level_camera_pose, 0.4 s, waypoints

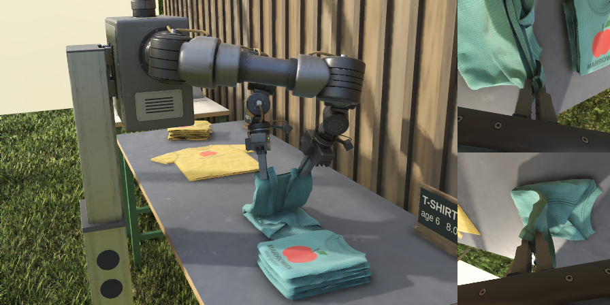R 208 501 1427, -38 86 36, 28 47 -83, 8. L 87 499 1396, 6 94 -34, -16 -33 -93, 8. Base. Camera 673, -1 29 96, 100 3 0
R552625607462586536528547417008 L522625599506594466484467407008 B500500500

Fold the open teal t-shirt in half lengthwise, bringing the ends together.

R551625615460586533534547418008 L521625605508594466491467406008 B500500468
